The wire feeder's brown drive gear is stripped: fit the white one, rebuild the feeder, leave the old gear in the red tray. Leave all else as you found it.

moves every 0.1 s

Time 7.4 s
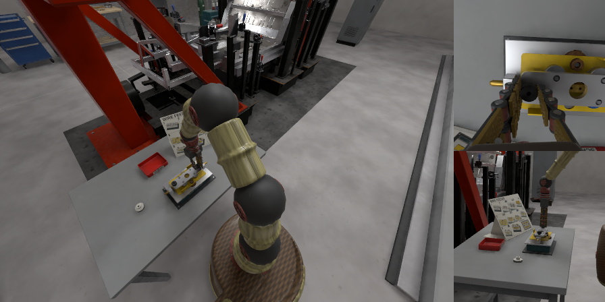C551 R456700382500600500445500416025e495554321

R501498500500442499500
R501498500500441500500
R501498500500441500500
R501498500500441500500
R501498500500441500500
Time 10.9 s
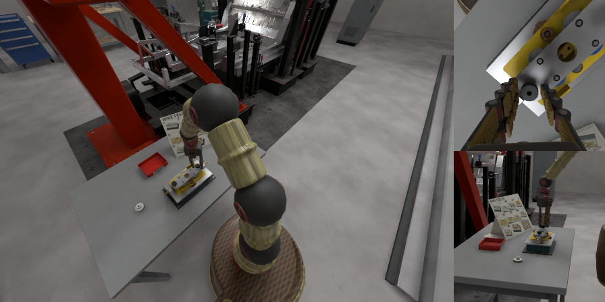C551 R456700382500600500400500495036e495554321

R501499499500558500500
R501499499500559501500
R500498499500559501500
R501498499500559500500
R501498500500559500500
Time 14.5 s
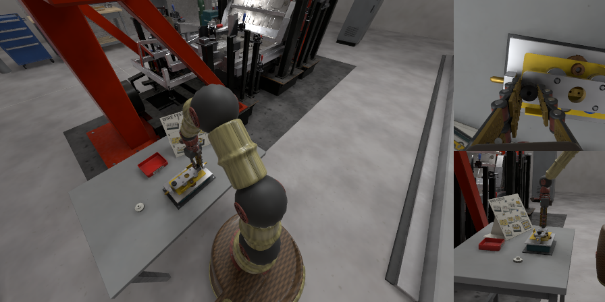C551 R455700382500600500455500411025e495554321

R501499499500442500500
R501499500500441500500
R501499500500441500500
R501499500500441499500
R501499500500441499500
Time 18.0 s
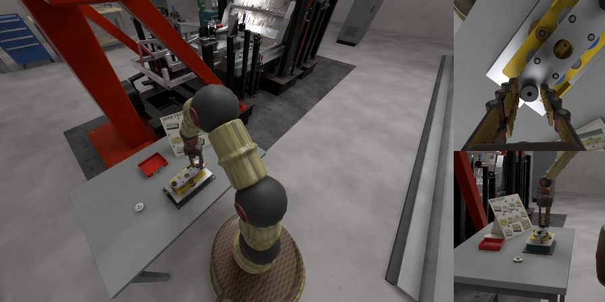C551 R456699382501600500400501505035e495554320

R501498499500559500500
R501499500500559500500
R501499500500559500500
R501499499500559501500
R501498499500558501500
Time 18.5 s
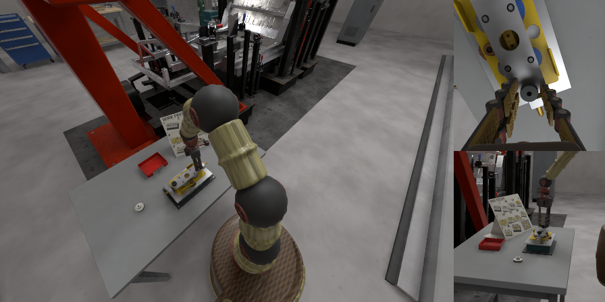C551 R456699382500600500464500593035e495554320

R501498499500558500500
R501498500500559500500
R500499500500559500500
R501499499500559501500
R501498499500558501500
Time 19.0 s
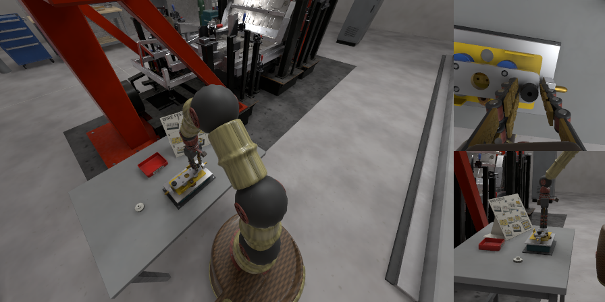C551 R455700382500600500563500578035e495554321

R501498499500558500500
R501498499500559500500
R501499500500559500500
R501499500500559501500
R501498499500558501500
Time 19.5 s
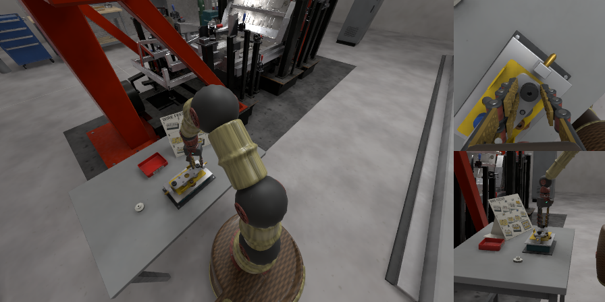C551 R456700382500600500599500485035e495554321

R501498499500558500500
R501498499500559500500
R500499500501559500500
R500499500501559501500
R501498499500558501500
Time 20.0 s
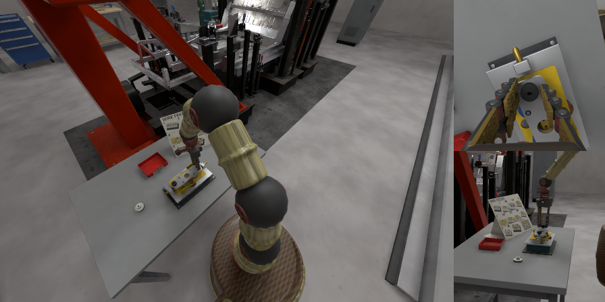C551 R455700382501600500536500407035e495554320

R502498499500559501500
R501498499500559500483
R500499499500559500500
R500498500500554500500
R501498500500535500500
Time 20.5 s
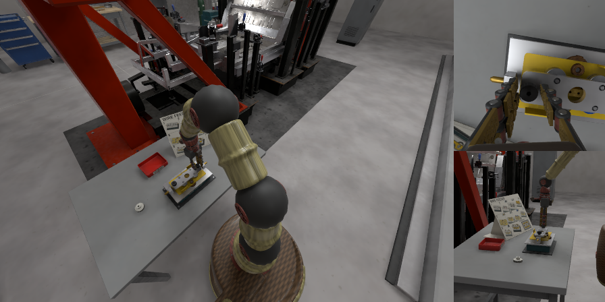C551 R455699382501600500439500421035e495555321

R501498500501514500500
R501499499
hold
hold
hold
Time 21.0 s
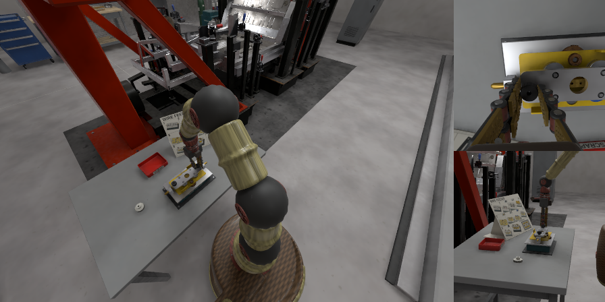C551 R455699382501600501429501429026e495554320

R501498499499477500491
R501498499499454500500
R501498499499442500500
R501498499500441500500
R501498499500441500500
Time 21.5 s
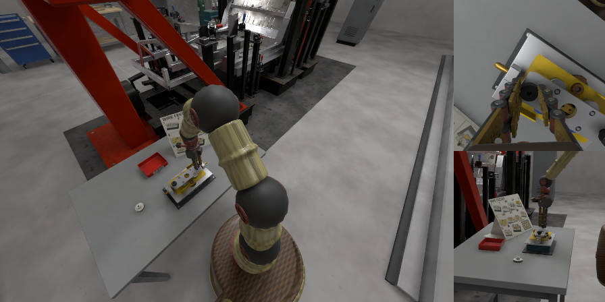C551 R455699382500600501484501401026e496554320

R501498499499441499500
R501498499500441499500
R501498500500441499500
R501498500499442499500
R501498500500442499500
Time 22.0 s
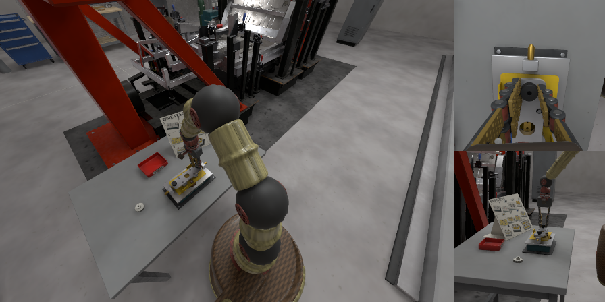C551 R456699382500600501584500445025e496554320

R501498500500441499500
R501498500500441499500
R501498500500441499500
R500498500500441499500
R500498500500441499500
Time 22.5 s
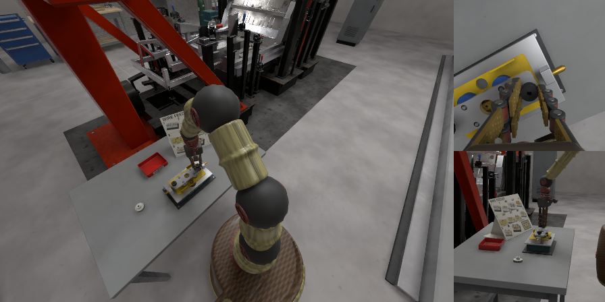C551 R456699382499600500589501545025e496554321

R500498500501441499500
R500498499501441499500
R500498499501441499500
R500498499501441499500
R500498499501441499500
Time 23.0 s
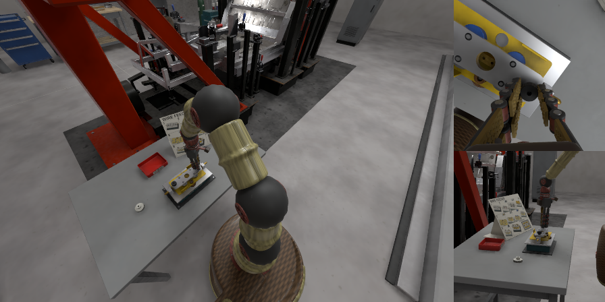C551 R455699382500600499505501600025e496554320

R500498499501441499500
R500498499501441500500
R500498499501441500500
R500498499501442500500
R500498499501442500500
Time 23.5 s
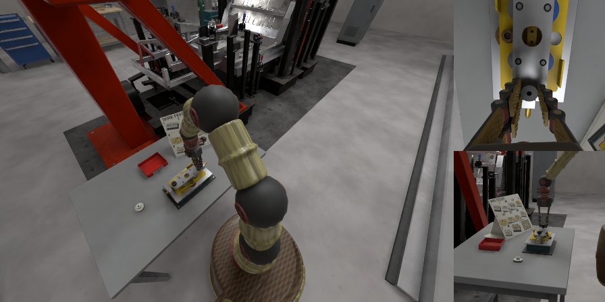C551 R456699382501600499416501555025e495555321

R501498499501441500500
R501498499501441500500
R501498499500445500515
R501498499500464500511
hold
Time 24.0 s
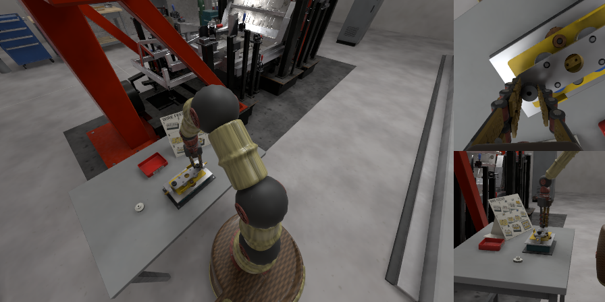C551 R456699382501600500406501466025e496554320

hold
hold
hold
hold
hold
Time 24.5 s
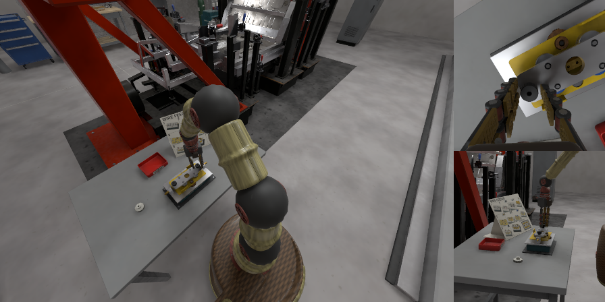C551 R456699382501600500407501464036e496554320

R501499499500504500500
R501499499500523500500
R501499499500544501500
R500498500500556501500
R501498500500559500500
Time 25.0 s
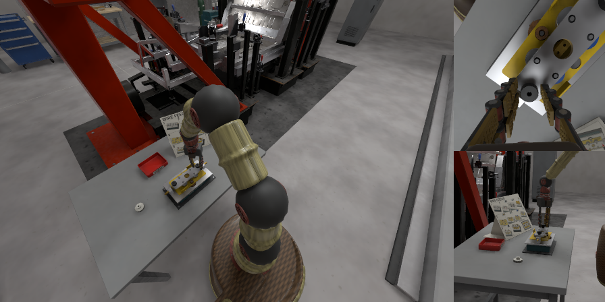C551 R456699382500600500401500515036e496554320

R501498500500559500500
R501499499501558500500
R501499499501558500500
R501499499500559501500
R501498500500559501500
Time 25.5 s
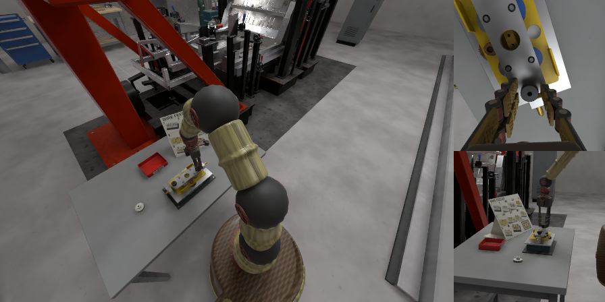C551 R456699382500600500464500593036e496554320

R501498500500559500500
R500498499500559500500
R500499499500559501500
R501498499500558501500
R502498499500558500500
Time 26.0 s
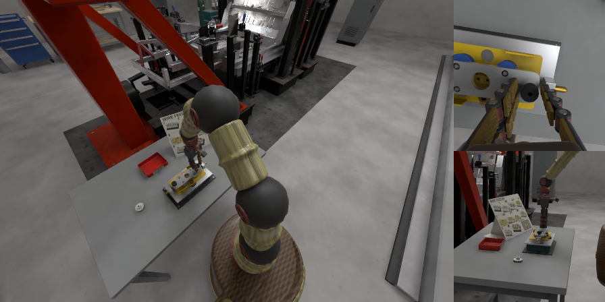C551 R456699382500600500563500578036e496554320

R501498500500559500500
R500499500500559501500
R501499500500559501500
R501498499500558500500
R501498499500558500500
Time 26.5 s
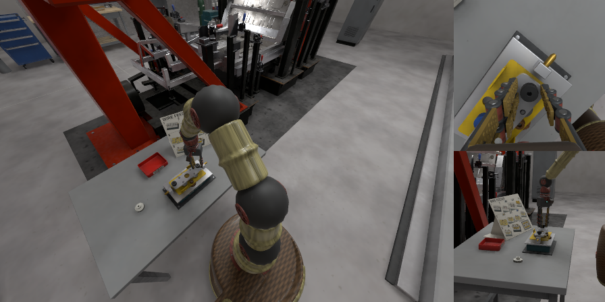C551 R456699382500600500600500495036e496554320

R501498499500559501500
R501499499500559501500
R501499499500559500500
R501499499500558500500
R500498500501558500500
